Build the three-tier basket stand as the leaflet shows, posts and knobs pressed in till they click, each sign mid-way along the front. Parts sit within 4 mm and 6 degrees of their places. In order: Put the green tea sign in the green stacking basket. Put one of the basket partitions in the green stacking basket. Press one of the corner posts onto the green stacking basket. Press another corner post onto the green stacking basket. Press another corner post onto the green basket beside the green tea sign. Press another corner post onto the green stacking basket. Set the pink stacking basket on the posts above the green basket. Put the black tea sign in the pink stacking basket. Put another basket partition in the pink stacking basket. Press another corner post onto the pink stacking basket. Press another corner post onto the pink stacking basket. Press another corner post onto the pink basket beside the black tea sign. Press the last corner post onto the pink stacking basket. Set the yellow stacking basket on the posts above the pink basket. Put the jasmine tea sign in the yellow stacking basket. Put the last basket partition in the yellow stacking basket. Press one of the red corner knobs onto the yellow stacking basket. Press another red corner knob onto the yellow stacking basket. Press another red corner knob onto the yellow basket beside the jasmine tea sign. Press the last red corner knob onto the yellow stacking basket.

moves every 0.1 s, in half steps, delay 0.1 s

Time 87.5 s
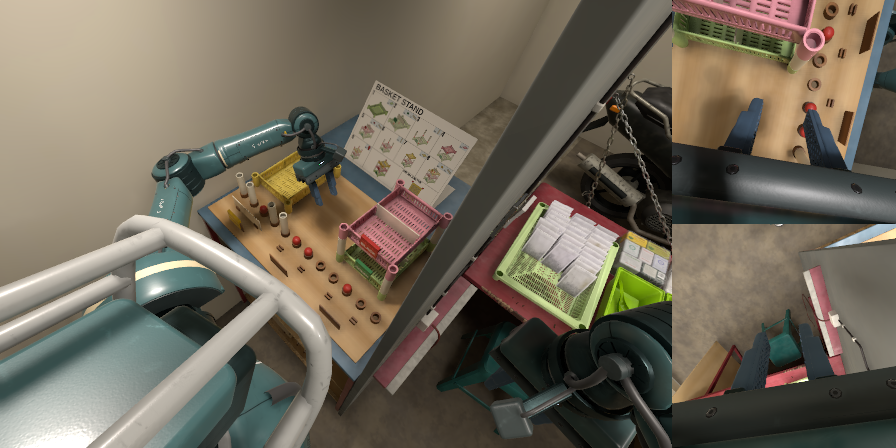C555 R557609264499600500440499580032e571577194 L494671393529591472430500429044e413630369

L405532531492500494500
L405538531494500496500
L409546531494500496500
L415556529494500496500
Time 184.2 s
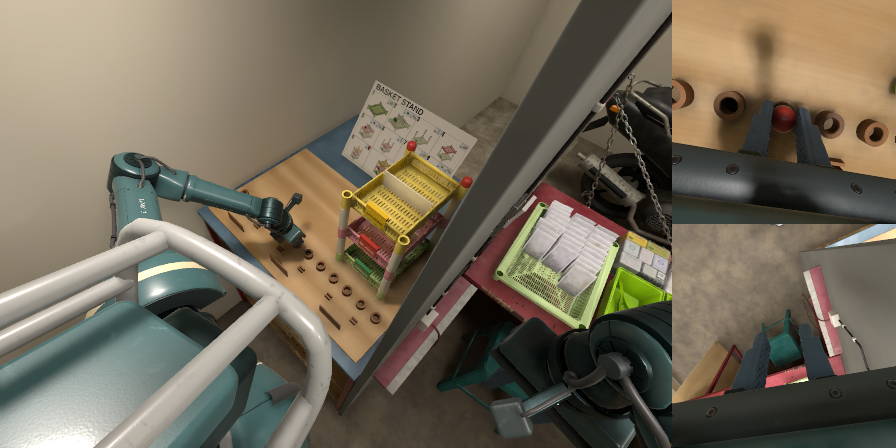C555 R558609264499600500440499580032e570577194 L478713387524594524571500430023e399625363

L536414461
L547412451
L551414450e526496517
L553414449
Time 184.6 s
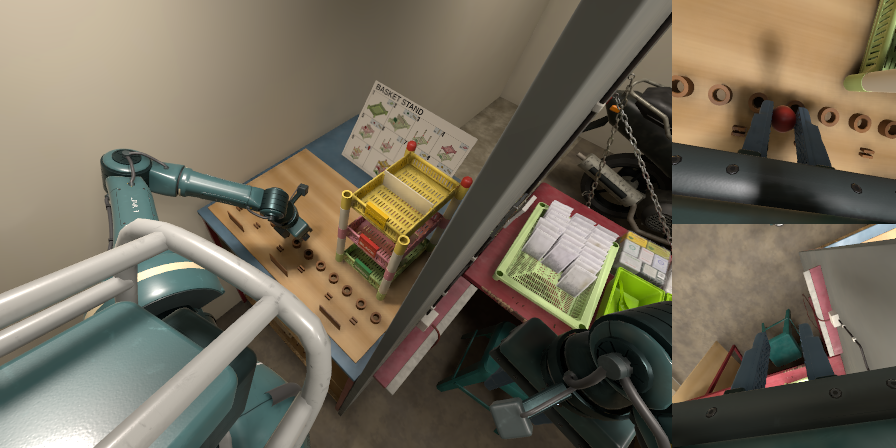C555 R558609264499600500440499580032e570577194 L486695379525594524571499430023e401623364

L554412451501500502500
L553416449
L556416451
L556416451
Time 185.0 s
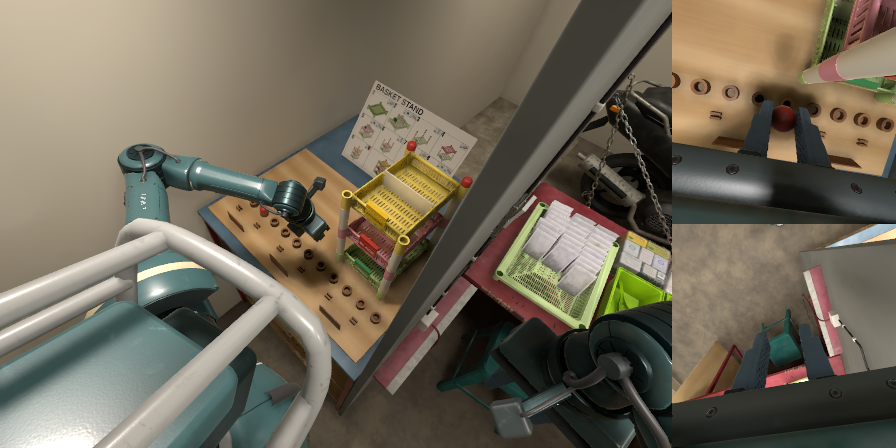C555 R558609264499600500440499580032e570577194 L497677369524594524571500430023e412623369

L556416451e583480522
L558416450
L558416450
L558418450
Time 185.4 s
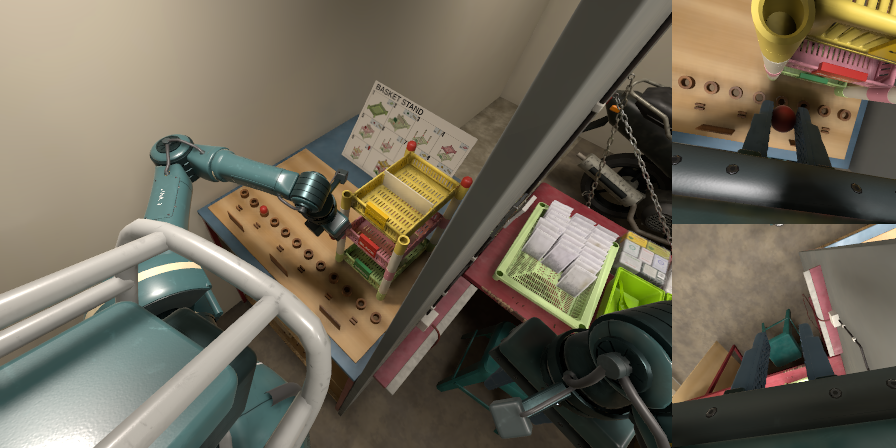C555 R558609264499600500440499580032e570577194 L509660358524594524571500430023e430619373

L560420451
L562420451
L566424450
L568430449e588434474
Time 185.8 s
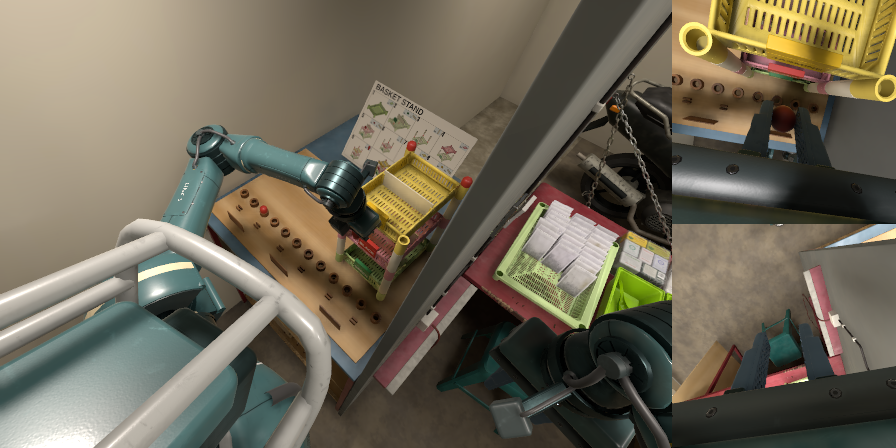C555 R557609264499600500440499580032e570577194 L522642348524594524571499430023e451611372

L569444455e577438471
L560474470
L544508486
L522516497
